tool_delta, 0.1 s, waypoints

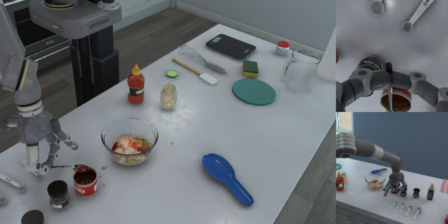R -285 749 654, 16 97 -19, 19 16 97, 0, tips 0 -14 158, 30 100 174, 0 7 160, -30 105 172. Camera 831, 4 63 78, 100 -7 0

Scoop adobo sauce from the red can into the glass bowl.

R497500496500499500501t500502499i500499501m500495498r500505496
